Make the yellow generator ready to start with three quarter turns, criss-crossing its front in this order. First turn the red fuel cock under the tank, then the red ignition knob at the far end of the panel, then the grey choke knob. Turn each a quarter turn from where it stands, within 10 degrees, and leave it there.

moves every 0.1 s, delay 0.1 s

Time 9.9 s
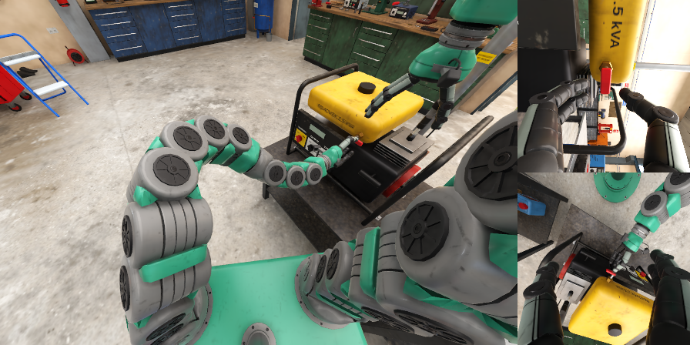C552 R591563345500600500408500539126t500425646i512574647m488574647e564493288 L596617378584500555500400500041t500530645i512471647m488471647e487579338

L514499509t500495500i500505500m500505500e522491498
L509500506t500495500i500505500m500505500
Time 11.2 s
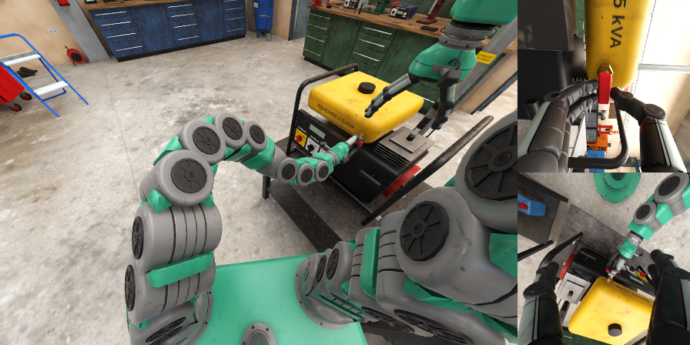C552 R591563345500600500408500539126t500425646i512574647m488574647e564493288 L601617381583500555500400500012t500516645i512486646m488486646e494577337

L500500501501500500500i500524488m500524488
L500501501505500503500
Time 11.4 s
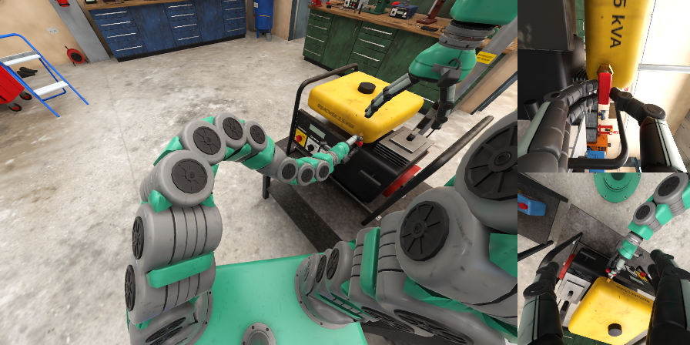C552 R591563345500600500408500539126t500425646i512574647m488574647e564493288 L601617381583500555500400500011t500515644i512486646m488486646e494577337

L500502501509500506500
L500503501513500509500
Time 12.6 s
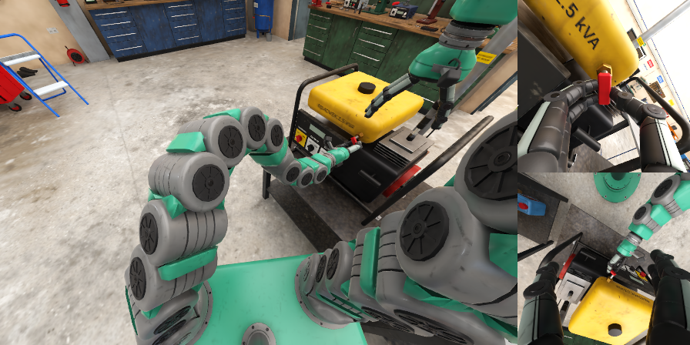C552 R591563345500600500408500539126t500425646i512574647m488574647e564493288 L600620383583500555539429442011t500515644i512486646m488487646e505570335

L498503503517500511500
L498502503516500511500
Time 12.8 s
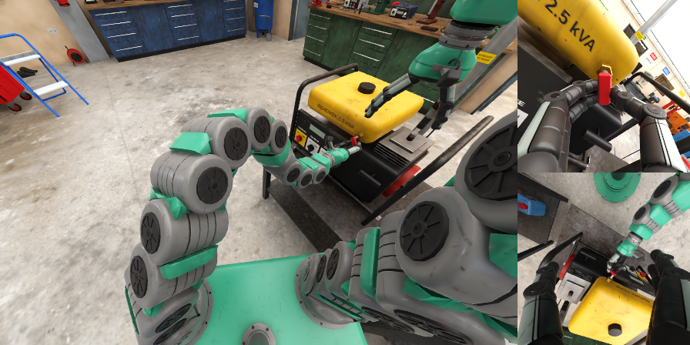C552 R591563345500600500408500539126t500425646i512574647m488574647e564493288 L600621383583500555544439434011t500515644i512486646m488487646e507569334

L498502503516500511500e513495493
L498502503517500511500
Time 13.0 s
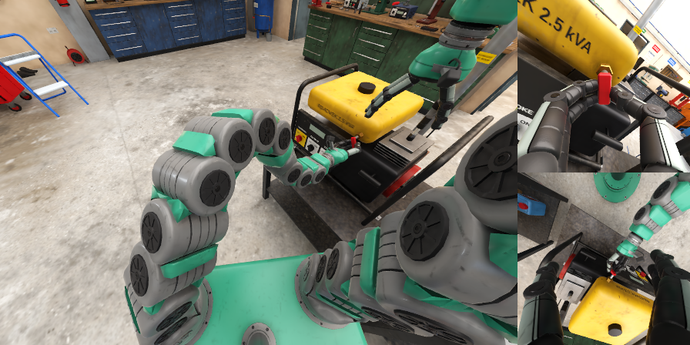C552 R591563345500600500408500539126t500425646i512574647m488574647e564493288 L599621384583500555548451427011t500515644i512486646m488487646e509568333

L498502503517500511500
L498501503516500511500
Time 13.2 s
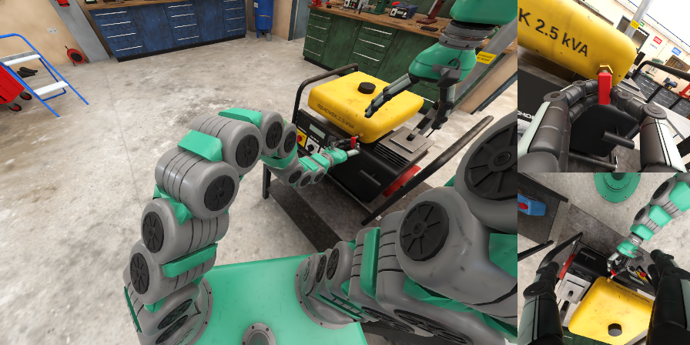C552 R591563345500600500408500539126t500425646i512574647m488574647e564493288 L599622384583500555552464422011t500515644i512486646m488487646e512568331

L498501503516500511500
L498501503516500511500
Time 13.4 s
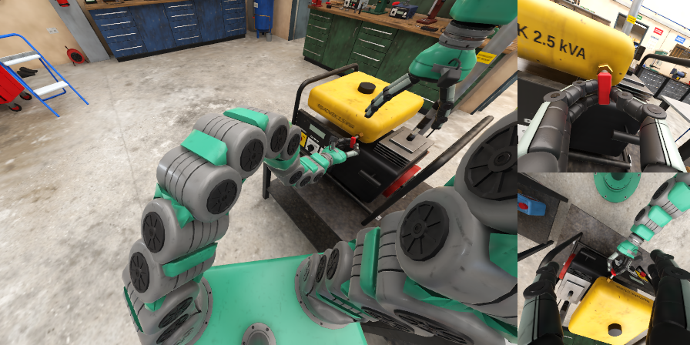C552 R591563345500600500408500539126t500425646i512574647m488574647e564493288 L598622385583500555554478419011t500515644i512486646m488487646e513567330

L498501503516500511500
L498500503515500510500
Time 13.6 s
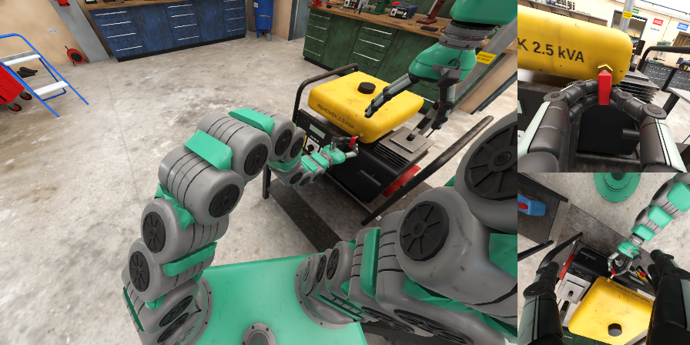C552 R591563345500600500408500539126t500425646i512574647m488574647e564493288 L598622385583500555555492417011t500515644i512486646m488487646e515567328

L498500503512500508500
L499500501507500504500
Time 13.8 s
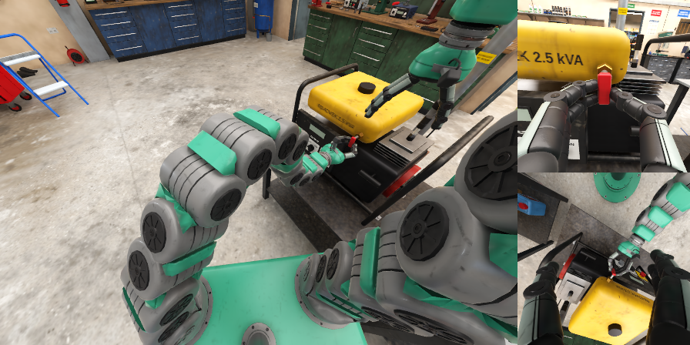C552 R591563345500600500408500539126t500425646i512574647m488574647e564493288 L598622386583500555555503417011t500515644i512486646m488487646e516567327

hold
hold
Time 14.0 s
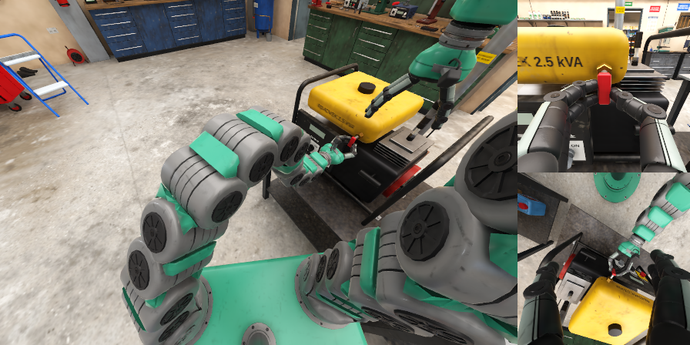C552 R591563345500600500408500539126t500425646i512574647m488574647e564493288 L598622386583500555555505417011t500515644i512486646m488487646e517567327

Lt500477489i500519492m500517493
L499500500t500492497i500507498m500506498
L498500499t500501500i500499500m500499500
L498500499t500501500i500499500m500499500
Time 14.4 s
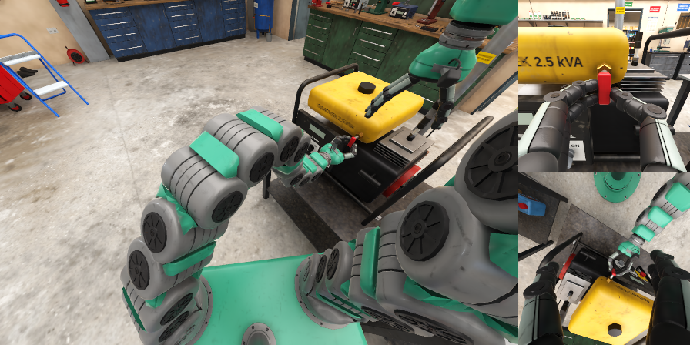C552 R591563345500600500408500539126t500425646i512574647m488574647e564493288 L597622386583499555555505417013t500517645i512486647m488487646e517567327

L495500497t500501500i500498500m500498500
L491501495t500501499i500498499m500498499
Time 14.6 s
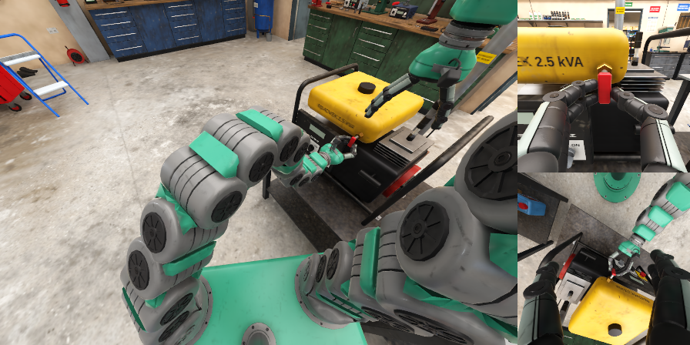C552 R591563345500600500408500539126t500425646i512574647m488574647e564493288 L597622386583499555555505417016t500518645i512484647m488485646e516567327

L483504495498500499500t500502499i500497499m500497499
L475508498496500498500i500498500m500498500
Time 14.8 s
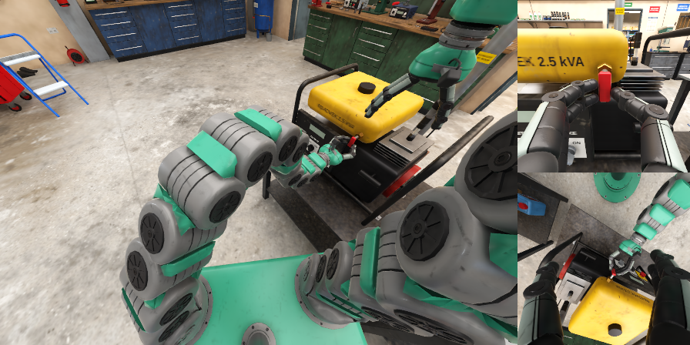C552 R591563345500600500408500539126t500425646i512574647m488574647e564493288 L595622385583499555555505417017t500519645i512483646m488484646e514566327

L469516507493500496500t500501500i500497500m500496500
L466522518491500494500t500501501m500497501e476516526
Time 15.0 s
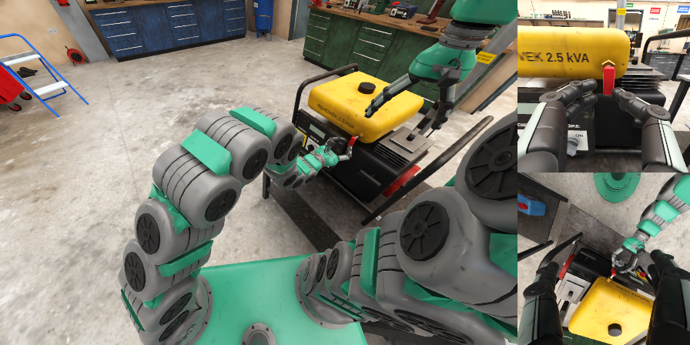C552 R591563345500600500408500539126t500425646i512574647m488574647e564493288 L589624384583500555555501417020t500520644i512482646m488483646e510568330

L466526527489500493500t500501501
L467529531489501492500
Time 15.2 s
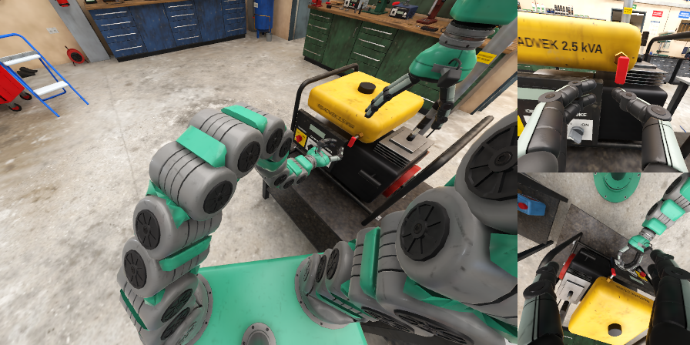C552 R591563345500600500408500539126t500425646i512574647m488574647e564493288 L581629389583500556555492417023t500521645i512481646m488481646e504572336

L468529534489500492500m500499500
L469529535489500493500
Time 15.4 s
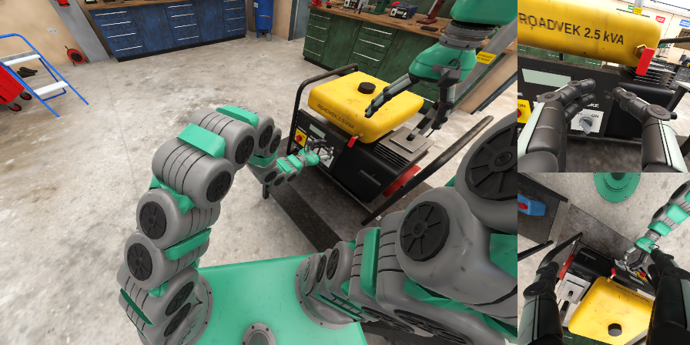C552 R591563345500600500408500539126t500425646i512574647m488574647e564493288 L575635396583500555554482418023t500521645i512480646m488480647e498578345

L471530535489500493500
L472529535489500492500
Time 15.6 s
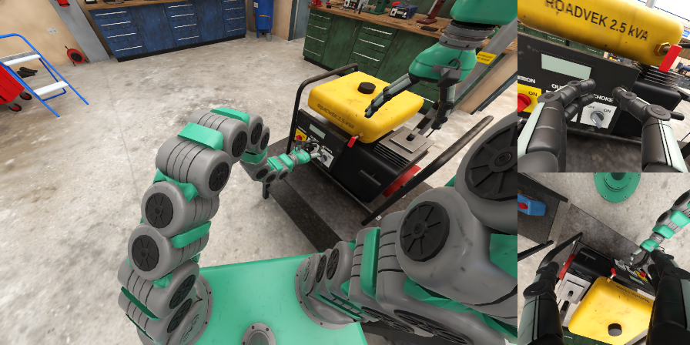C552 R591563345500600500408500539126t500425646i512574647m488574647e564493288 L568642404583500555553473420024t500521645i512480646m488480646e491584353

L473530537488500492500
L473530538487500492500
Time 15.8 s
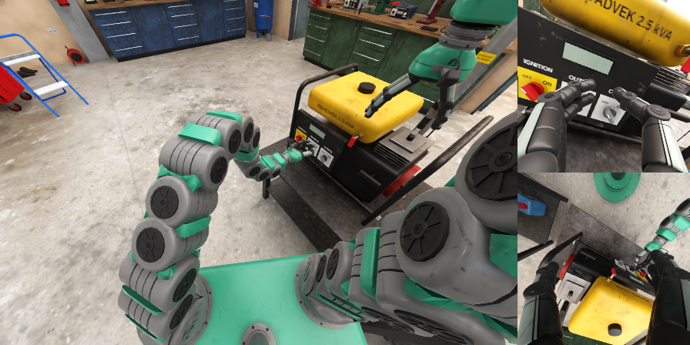C552 R591563345500600500408500539126t500425646i512574647m488574647e564493288 L563648411583499555551463422024t500521645i512480646m488480646e485591359

L475530538487500492500
L477529538486499491500
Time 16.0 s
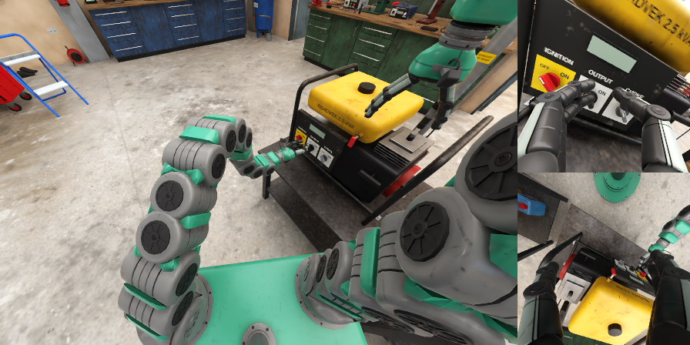C552 R591563345500600500408500539126t500425646i512574647m488574647e564493288 L557654419584500555548453426024t500521645i512480646m488480646e480598365

L482526538486499491500
L487523536486499491500
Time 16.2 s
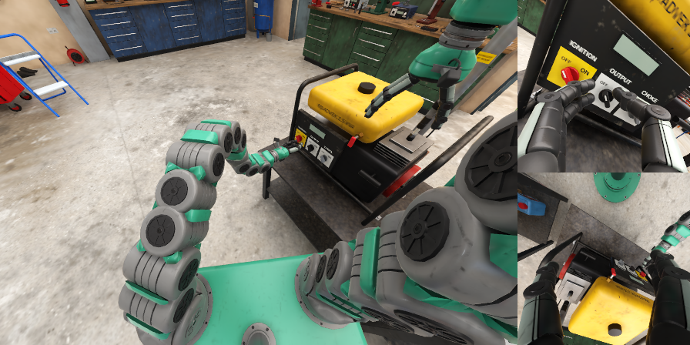C552 R591563345500600500408500539126t500425646i512574647m488574647e564493288 L553660427584500555545442431024t500521645i512480646m488480646e476605370

L497516531489499493500
L506511524492499495500
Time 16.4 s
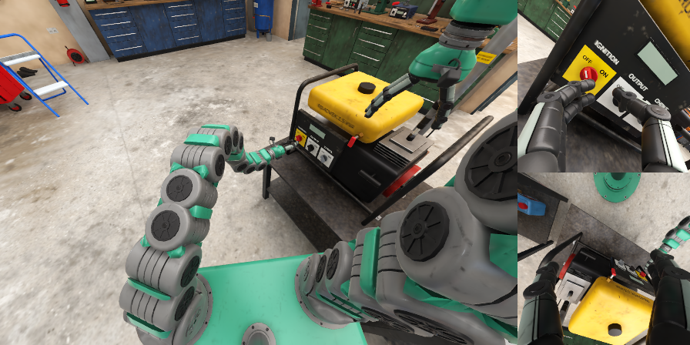C552 R591563345500600500408500539126t500425646i512574647m488574647e564493288 L551665435584500555541433437024t500521645i512480646m488480646e475610373

L514505519
L516503513
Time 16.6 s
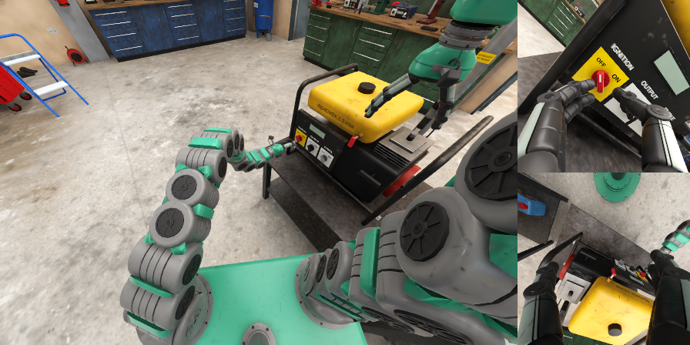C552 R591563345500600500408500539126t500425646i512574647m488574647e564493288 L552667440584500555538429440024t500521645i512480646m488480646e477613375

L513499508
L509498505
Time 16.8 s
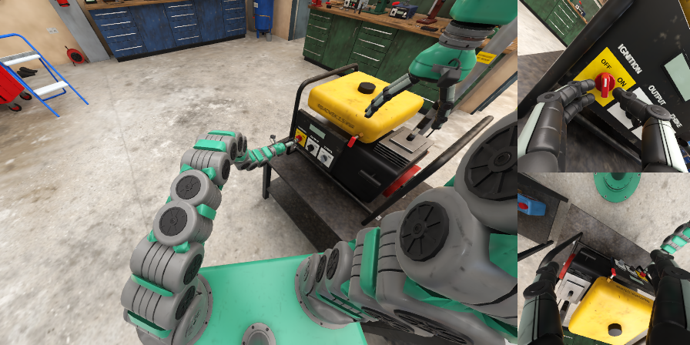C552 R591563345500600500408500539126t500425646i512574647m488574647e564493288 L556667442584500555539429441024t500521645i512480646m488480646e480614375

hold
hold
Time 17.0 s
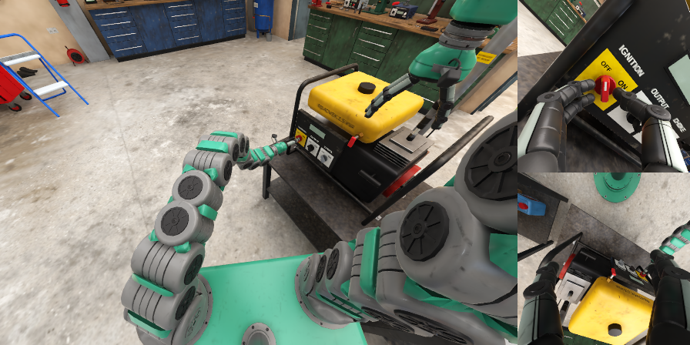C552 R591563345500600500408500539126t500425646i512574647m488574647e564493288 L557667443584500555539429441024t500521645i512480646m488480646e481614375

hold
hold
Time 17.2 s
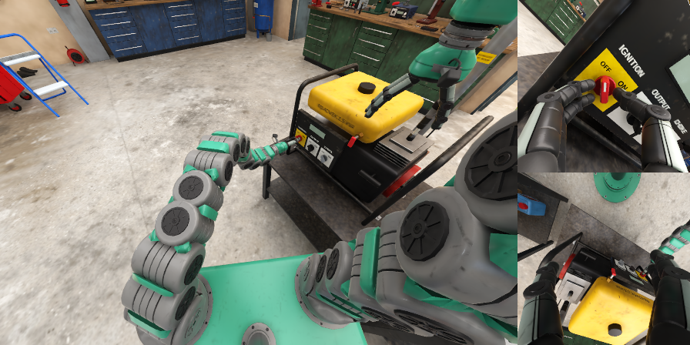C552 R591563345500600500408500539126t500425646i512574647m488574647e564493288 L557667443583500555539429441024t500521645i512480646m488480646e481614375

L501500500t500495500i500504500m500504500
L501500501
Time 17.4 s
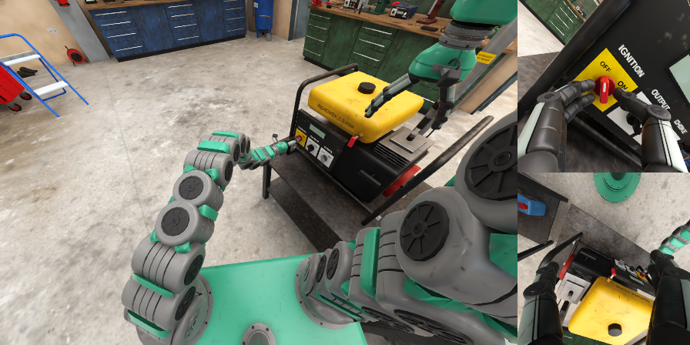C552 R591563345500600500408500539126t500425646i512574647m488574647e564493288 L557667443583500555539429441022t500520645i512481646m488480646e481614375

L501500501t500495500m500504500
L501500501t500495500i500504500m500505500
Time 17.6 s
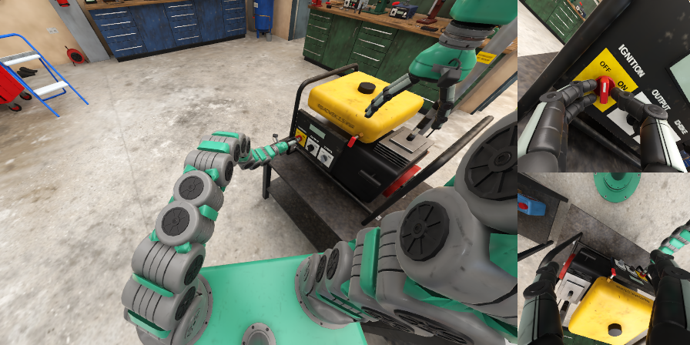C552 R591563345500600500408500539126t500425646i512574647m488574647e564493288 L557667443583500555539429441016t500516645i512483646m488483646e482614375

Lt500496500
L501500501t500498500i500504500m500505500
